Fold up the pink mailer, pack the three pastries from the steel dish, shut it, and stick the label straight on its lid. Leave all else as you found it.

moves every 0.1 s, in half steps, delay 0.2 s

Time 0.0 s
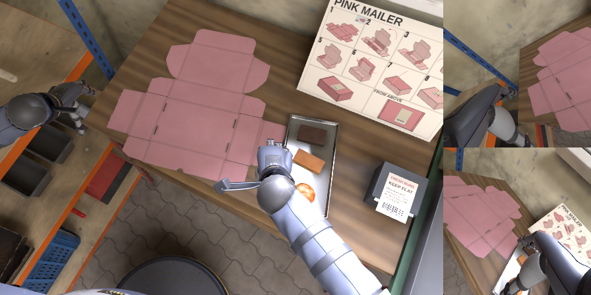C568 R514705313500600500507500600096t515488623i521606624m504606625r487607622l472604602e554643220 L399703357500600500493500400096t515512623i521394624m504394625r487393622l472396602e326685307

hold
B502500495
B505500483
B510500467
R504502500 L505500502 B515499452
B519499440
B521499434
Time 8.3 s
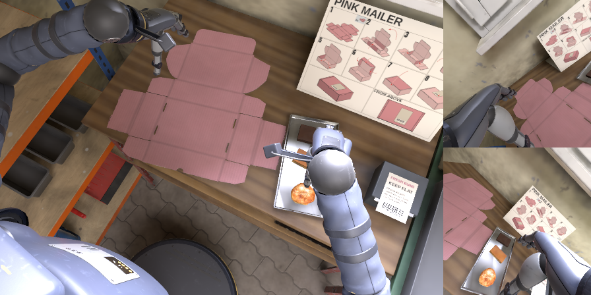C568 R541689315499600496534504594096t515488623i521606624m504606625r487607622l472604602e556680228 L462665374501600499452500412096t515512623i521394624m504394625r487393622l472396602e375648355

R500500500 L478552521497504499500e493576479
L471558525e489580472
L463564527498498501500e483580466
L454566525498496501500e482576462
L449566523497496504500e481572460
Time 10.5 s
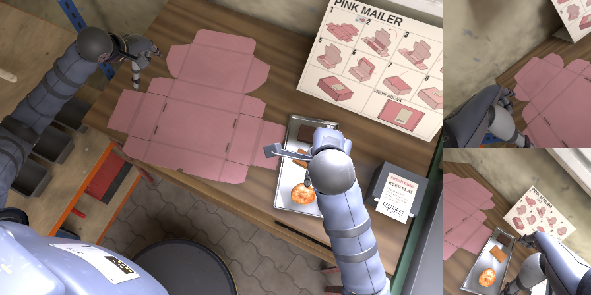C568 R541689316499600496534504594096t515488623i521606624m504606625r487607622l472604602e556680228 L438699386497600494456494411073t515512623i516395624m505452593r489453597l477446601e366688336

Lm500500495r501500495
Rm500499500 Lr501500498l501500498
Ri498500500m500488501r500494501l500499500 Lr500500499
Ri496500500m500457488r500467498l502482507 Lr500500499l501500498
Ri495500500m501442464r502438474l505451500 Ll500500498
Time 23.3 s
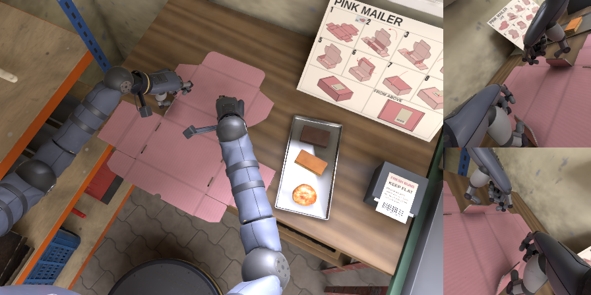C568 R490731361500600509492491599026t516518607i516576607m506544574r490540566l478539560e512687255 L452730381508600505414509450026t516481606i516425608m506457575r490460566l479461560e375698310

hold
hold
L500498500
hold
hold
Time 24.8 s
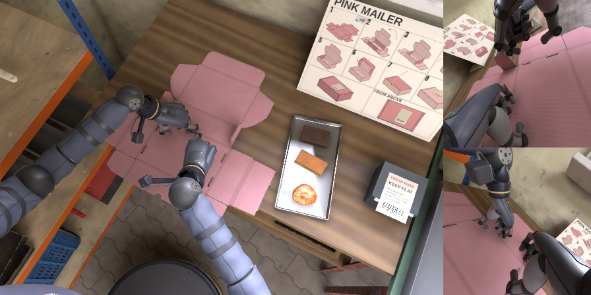C568 R471729332504598522513478597026t516519607i516576607m506544574r490540566l478539560e509707231 L453746359495600499400495495026t516481606i516425608m506457575r490460566l479461560e375700307

R434536422519516497500e450536429 L496536497
R441544434519514494500e456528435 L496538497i499498503
R467554465516508496500e472516454 L497536499497502504500t500501501i499498504
R492562493510502497500e490506474
R504564507507500496500e499502487 Li499498505
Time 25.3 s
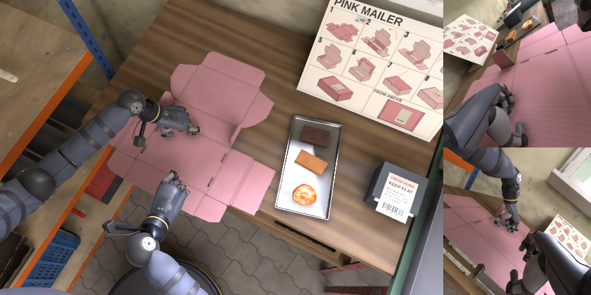C568 R452737308512592538527461588026t516519607i516576607m506544574r490540566l478539560e496717212 L454750359497600501400497495025t516481606i517426605m506457575r490460566l479461560e376701306

R505560509506500499500 L496538497i499497505
R504538507504500500500 Li499496505
Li499495505
hold
Li498494506
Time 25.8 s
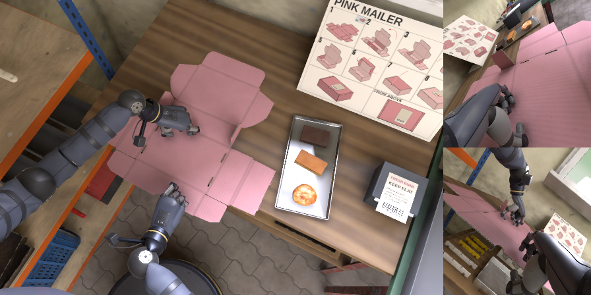C568 R451751307514588544527453584026t516519607i516576607m506544574r490540566l478539560e495718208 L454750359497600501400497496025t516482606i517427606m506457575r490460566l479461560e376701306

hold
Li498493506
R502504508 Li498492506
R502504512
Li498491507
Li498490507
Li498489507
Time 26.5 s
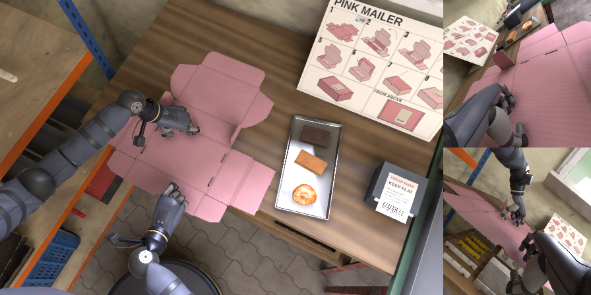C568 R451751308514588545527453584026t516519607i516576607m506544574r490540566l478539560e495718208 L454750359498600501400498496025t516482606i517427606m506457575r490460566l479461560e376701306

hold
R504504507
R508504514 Li497488507
R512502523 Lt499500501
R515502528 Li497487507
R514502529
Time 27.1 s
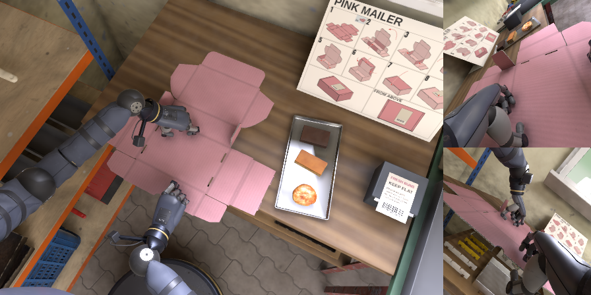C568 R452751309514588545527453584026t516519607i516576607m506544574r490540566l478539560e495718209 L454750359498600501400498496025t516482606i517427606m506457575r490460566l479461560e376701306

R510490522496498500500
R508474514492498502500 Lt499500501i497486507
R508464514487500505500 Li497486506
R509462520479502507500e505494534
R512460526473502508500e505490547 Li497485506
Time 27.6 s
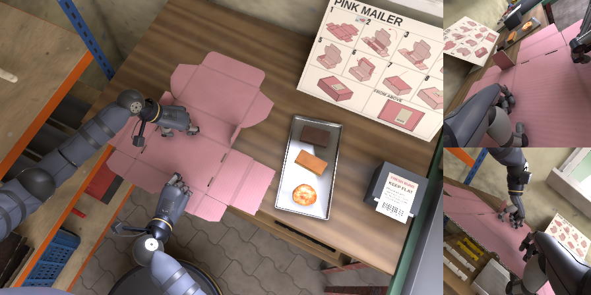C568 R454747314513590542527456586027t517517607i516576607m506544574r490540566l478539560e496717212 L454750359498600501400498496025t516481606i517427606m506457575r490460566l479461560e376701306

R516460533471500509500t499502498
R521464543471500509500t499503498
R523470551471500509500
R526478556477500508500t499503498
R528484560485500506500 Lt499502502
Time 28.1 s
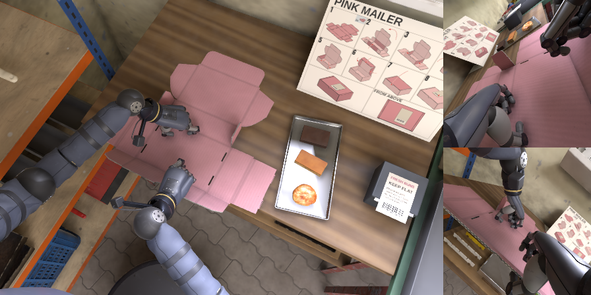C568 R457738319507598519530480593028t516517607i516576607m506544574r490540566l478539560e496714224 L454750359498600501400498496024t516480606i516426606m506457575r490460566l479461560e376701306

R530494559t500503497 L495540496
R528504555
R525514550t499503498e507486526 Lt500503501
R521520543
R518522533
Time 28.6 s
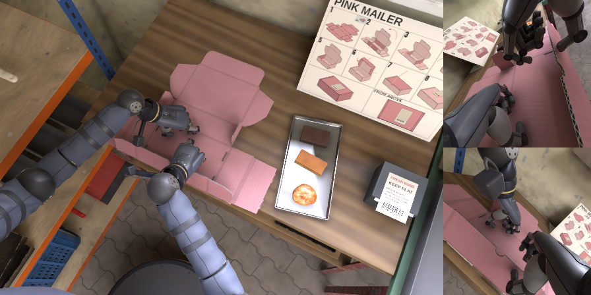C568 R463736331503599510530490595025t517519606i516576607m506544574r490540566l478539560e496709236 L454750359498600501400499496024t516480607i516425606m506457575r490460566l479461560e375701306

R515520524t500501499
R511514517 Lt500504501
R508508510500500500500
R498496496 Li498487506
R492482481 Lt500504501
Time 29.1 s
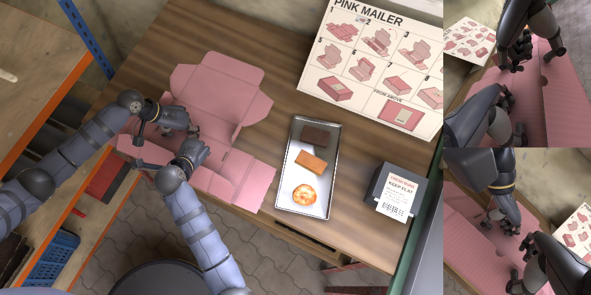C568 R466739336503599510530490595025t517519606i516576607m506544574r490540566l478539560e496708239 L454750359499600501400499496025t516481607i516425606m506457575r490460566l479461560e375701306

R483478466t499500500
R477480453 Lt500504501
R486472450 Li498487506
R502462453t500499500 Lt500505501
R509470470e517498489
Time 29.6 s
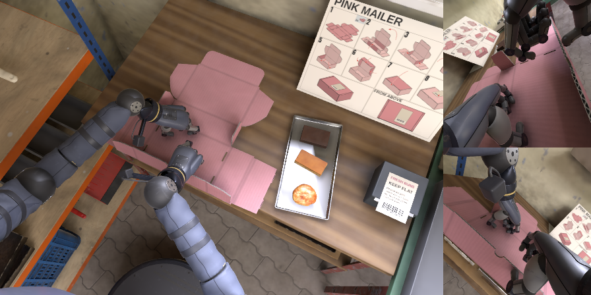C568 R461733327503599510530489595025t516519606i516576607m506544574r490540566l478539560e496710235 L454750359498600501400498496025t516481607i516425606m506457575r490460566l479461560e375701306

R505488488t500499501
R503498501
Li498487506
R503504505
hold
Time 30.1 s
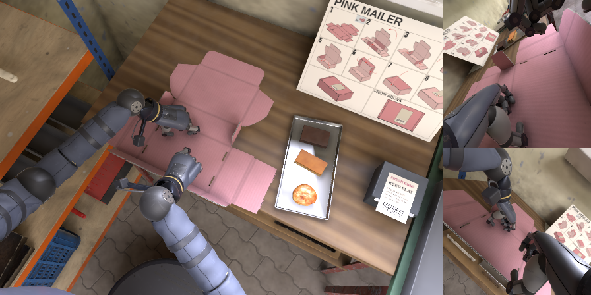C568 R462727321503599510530489595026t516519606i516576607m506544574r490540566l478539560e499710232 L454750360498600501400498496025t516481607i516425606m506457575r490460566l479461560e376701306

Lt500505500
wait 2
Lt502506500
Lt501506500
R503504505
hold
Lt502506500
R502504504
hold
R509504491499502503500
R525502459496508509500
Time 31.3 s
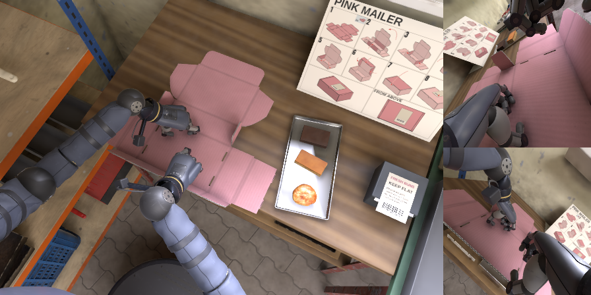C568 R462727320503599510530489595026t516518607i516576607m506544574r490540566l478539560e499710232 L454750360498600501400498496025t516482607i517426606m506457575r490460566l479461560e376701306

R540502428494512515500
R545502416495514516500 Lt502505499
R544506419495516516500 Lt503505499i498486506
R542516427496514514500e534502415
R541532437496510509500 Lt503504499
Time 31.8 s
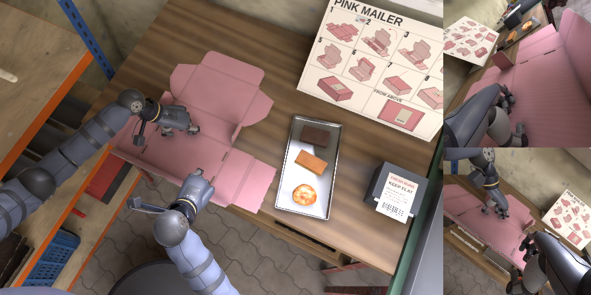C568 R469727304494599508540495592026t516518607i516576607m506544574r490540566l478539560e504713219 L454750360498600501400498496026t517482606i517426606m506457575r490460566l479461560e376701306

R540556448497504506500
R536564471 Lt503503499
R532544508
R527520537
R526506552 L495540496
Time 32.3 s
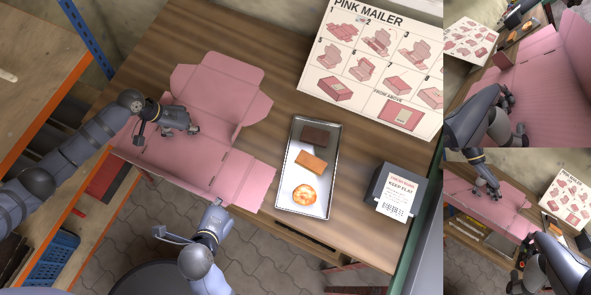C568 R479738289488599507545500589026t516518607i516576607m506544574r490540566l478539560e511712196 L454750360498600501400498496027t518483606i517425606m506457575r490460566l479461560e376701306

R524502556
R516498555i500500501
R503496555 Li497487506
R485494556e485502556
R465492553e474504557
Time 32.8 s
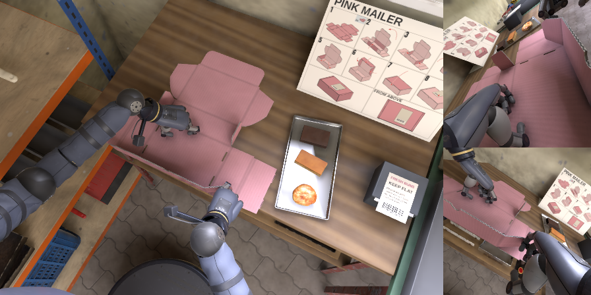C568 R484738302488599506545500589026t516518607i516575608m506544574r490540566l478539560e512711204 L454750360498600501400498496027t518483606i517425606m506457575r490460566l479461560e376701306

R447494545e461508553
R433498539i500501500e453510548
R427504533e450510546
R438506529e457506535
R468508517
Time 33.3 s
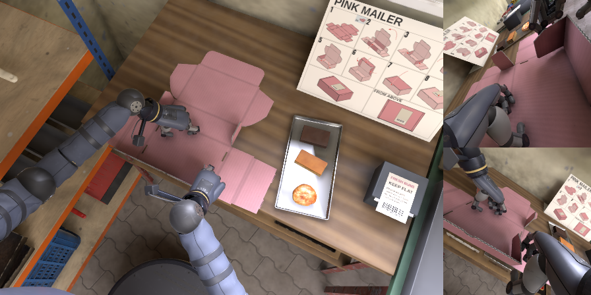C568 R473736312488599506545500589026t516518607i516575608m506544574r490540566l478539560e504713219 L454750360498600501400498497027t518483606i516425606m506457575r490460566l479461560e376701306

hold
hold
Rm500500501
Rt501506500i501494500 Lt502502499
R507506508t501512500i501488500
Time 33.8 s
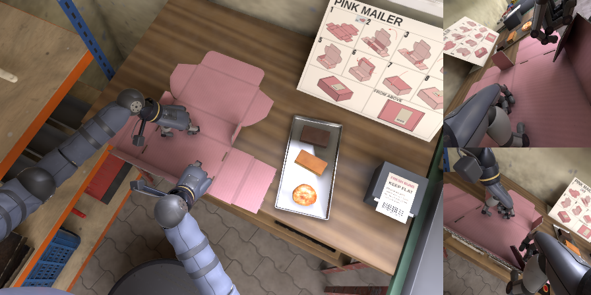C568 R464737315488599507545500589026t516518607i516576608m506543573r490540566l478539560e498714224 L454750360498600501400498496027t518483606i516425606m506457575r490460566l479461560e376701306

R508508511t500503500i501488500
R510510515t500498499i500500499
R510510515t500501498i501500497m500500499r500500498l501500498 Lt502503500
R508508514t501510496i502494495m500500497r500500497l501500497
R508506514t501518494i502486492r500500497
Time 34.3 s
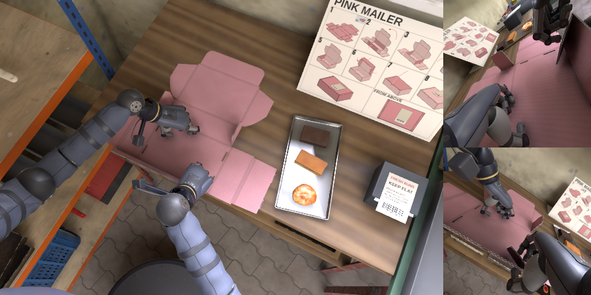C568 R465737316488599507545500589017t517522607i517565608m506543574r490540566l478539560e499713224 L454750360498600501400498496027t518482606i516425606m506457575r490460566l479461560e376701306

R509508516t501515495i502489495m500500497r500500497l501500497
R508508514t502516495i502489497m500500497r500500497
R506508511498502501500t502515496i501493500m500500497r500500497l501501498 Li498488506
Rt502515495i501493500m500500497r500500497l500500498
Rt501510496i500495500m500500497l500500498 L495540496
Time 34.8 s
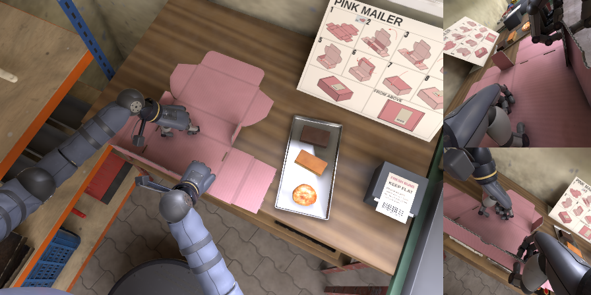C568 R467738318488599507545499589002t518533604i520555602m506545570r490540562l479539555e499713225 L454750360498600501400498496027t518483606i516425606m506457575r490460566l479461560e376701306

Rt501506497i500496500m500500497r500501497l500500498
Rt500503498i499498500m500500497l500501498
Rt500501499i500499499m500500499r500500499l500500499
Rt500499501i501499499m500500502r500499501l500500501
Rt500497501i501500499m500500502
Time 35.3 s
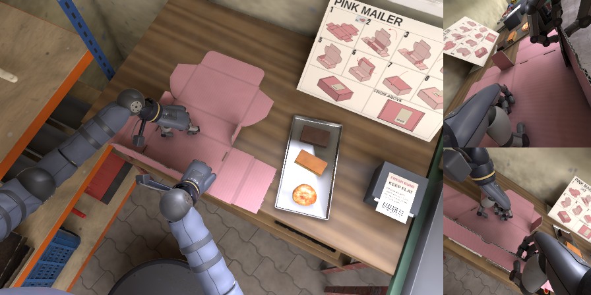C568 R467738319487599507546500589000t518536604i520556605m506545565r490541558l479540552e499713225 L454750360498600501400498496027t518483606i516425606m506457575r490460566l479461560e376701306

Rt500496502i501502500
Rt500495501i500504500r500500501
Rt499492501i499510501m500499503r500500502l500500502
Rt498486501i498518502m500498505r500501503l501499503
Rt497486501i497515503m500500506r500501503l501498503
